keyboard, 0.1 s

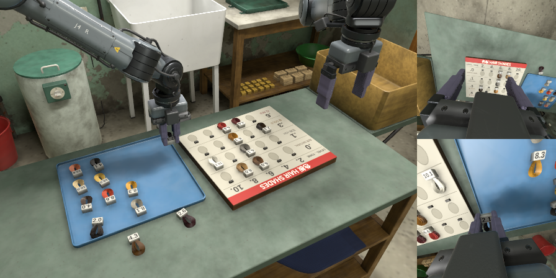R -102 584 732, 0 100 -1, -93 0 -37, 23. L 293 380 630, 0 100 0, -90 0 -45, 94. Base. Camera 1461, 1 62 78, 100 -1 0

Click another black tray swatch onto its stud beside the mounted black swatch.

R> d24 r1 w4 x23
